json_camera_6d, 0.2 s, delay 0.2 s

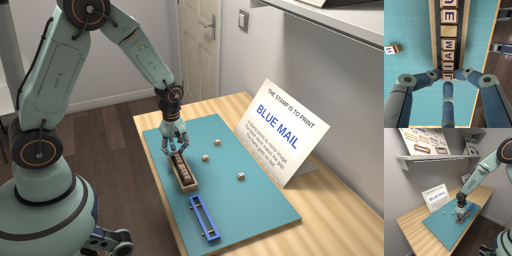R -64 83 1040, 4 80 59, -99 -6 14, 18, tips 0 -19 146, 17 10 146, -11 6 144. Base. Camera 755, -3 -80 -60
{"arm": {"position": [-0.064, 0.083, 1.040], "rotation": [-0.154, 0.593, -0.791, -0.987, -0.063, 0.145], "gripper": 0.018, "thumb": [0.000, -0.019, 0.146], "index": [0.017, 0.010, 0.146], "middle": [-0.011, 0.006, 0.144]}, "base": [0.000, 0.000, 0.000]}

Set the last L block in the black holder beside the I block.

{"arm": {"position": [-0.064, 0.083, 1.040], "rotation": [-0.154, 0.593, -0.791, -0.987, -0.063, 0.145], "gripper": 0.025, "thumb": [0.000, -0.023, 0.146], "index": [0.021, 0.012, 0.146], "middle": [-0.014, 0.008, 0.144]}, "base": [0.000, 0.000, 0.000]}
